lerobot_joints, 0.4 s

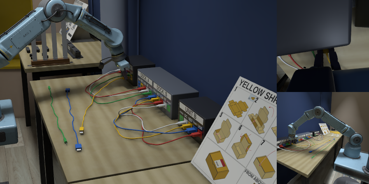R joints -22 51 -8 74 -10 46 4, 713 189 47, 28 0 -96, 0 -100 0, 14. Torso joints 407. Base. Camera 125 -1620 608, 32 89 -32, 94 -34 0
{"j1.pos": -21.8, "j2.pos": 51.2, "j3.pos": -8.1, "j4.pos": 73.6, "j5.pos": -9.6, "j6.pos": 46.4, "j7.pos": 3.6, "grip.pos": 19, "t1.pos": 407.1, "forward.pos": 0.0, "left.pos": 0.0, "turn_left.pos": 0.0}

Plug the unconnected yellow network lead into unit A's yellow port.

{"j1.pos": -21.2, "j2.pos": 53.0, "j3.pos": -8.0, "j4.pos": 69.8, "j5.pos": -10.1, "j6.pos": 48.8, "j7.pos": 2.5, "grip.pos": 0, "t1.pos": 407.1, "forward.pos": 0.0, "left.pos": 0.1, "turn_left.pos": 0.0}
